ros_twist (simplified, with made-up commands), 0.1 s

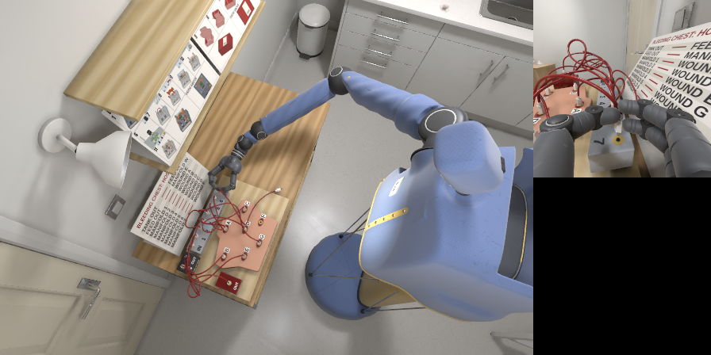R 821 9 930, 17 97 -18, 98 -18 -1, 0, tips 0 -14 159, 15 3 159, -15 11 161. Base. Camera 389 439 2438, 14 -35 -93, -93 -37 0

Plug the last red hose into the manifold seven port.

twist: {linear: {x: -0.003, y: -0.020, z: -0.001}, angular: {x: 0.00, y: 0.00, z: 0.00}}
gripper: {position: 0.000}
thumb: {thumb_x: 0.000, thumb_y: 0.000, thumb_z: 0.000}
index: {index_x: 0.000, index_y: 0.000, index_z: 0.000}
middle: {middle_x: 0.000, middle_y: 0.000, middle_z: 0.000}
cmd_vel: {linear: {x: 0.000, y: 0.000}, angular: {z: 0.00}}
